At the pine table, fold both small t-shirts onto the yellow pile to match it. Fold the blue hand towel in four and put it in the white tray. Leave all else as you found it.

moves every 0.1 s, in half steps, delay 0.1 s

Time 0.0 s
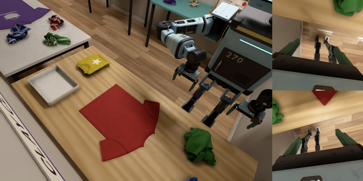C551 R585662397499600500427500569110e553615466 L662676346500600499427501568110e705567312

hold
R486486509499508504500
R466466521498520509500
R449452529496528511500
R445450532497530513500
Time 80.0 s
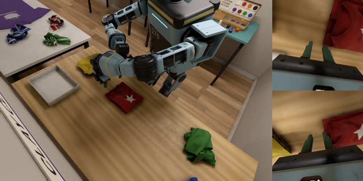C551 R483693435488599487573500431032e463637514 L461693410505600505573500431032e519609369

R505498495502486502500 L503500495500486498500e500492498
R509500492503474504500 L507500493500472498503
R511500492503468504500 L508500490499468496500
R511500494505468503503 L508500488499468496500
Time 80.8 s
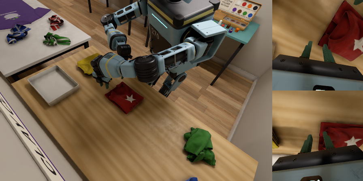C551 R487693433489599487592506462035e462634509 L464693407506600505593497462035e521607366

R513500493505468503500 L508500490499468496500
R511500492503468504503 L508500490499468496503
R511500492502468502500 L508502490499468496500
R511500494504468501500 L508500490497468496500
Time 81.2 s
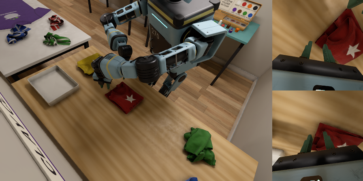C551 R489693431490599488599508485038e461631506 L466693404507600506599494486038e522606364

R511500494505468503500 L508500490497468496500
R511500492503468504500 L508500488499468496500
R513500491503470504500 L508500490499468496500
R513500491505470503503 L506500491498468498503e505490493
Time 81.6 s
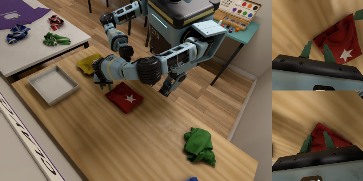C551 R492693429491599488599510510038e462629503 L467693402508599507599492510038e523606362

R511500494505468503500 L506500491498470498500e505490493
R511498494502468502500 L508500488499468496500e505494493
R511500494502468502500 L508500490499468496500
R511500492505468503500 L506498491499468496500
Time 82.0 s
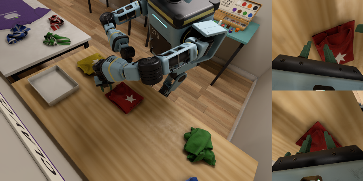C551 R494693428491599489594512533041e462627500 L469693400508599507594490533041e525604361

R511500492505468503500 L506500491499468496500
R511500492503468504503 L508500490497468496503
R511500494503468504500 L508500490497468496500
R511500494505470503500 L506500489498468498500
